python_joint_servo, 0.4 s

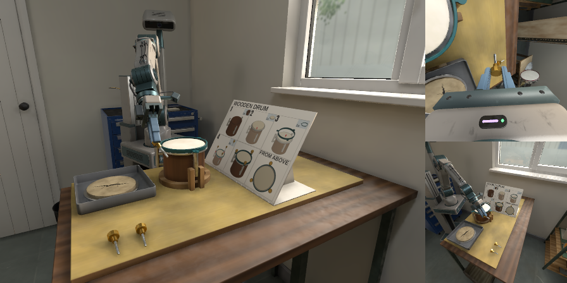R joints 42 24 4 93 15 26 62, 586 -389 1065, 56 -27 -78, 73 -28 62, 24. Torso joints 482. Base. Camera 1157 -791 1252, -63 72 -27, 75 66 0
arm.servo_j([0.741, 0.417, 0.073, 1.625, 0.262, 0.453, 1.074])
arm.gripper.move(0.024)
torso.move(0.482)
base.move(0.000, 0.000, 0.000)

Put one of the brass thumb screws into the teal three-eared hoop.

arm.servo_j([0.800, 0.220, 0.158, 1.750, 0.060, 0.611, 0.537])
arm.gripper.move(0.012)
